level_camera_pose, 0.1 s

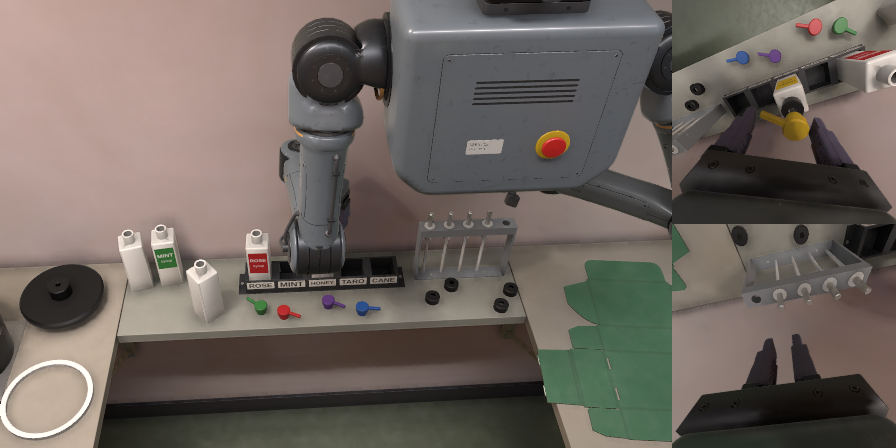R 383 1032 1184, -4 89 45, -100 -1 -6, 24. L -13 1104 1147, 2 100 3, -89 0 45, 75. Base. Camera 1336, 1 70 71, 100 -1 0
R596758546496589545400499494024 L497776537502600503411500545075 B500500500

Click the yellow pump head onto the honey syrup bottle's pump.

L497773537
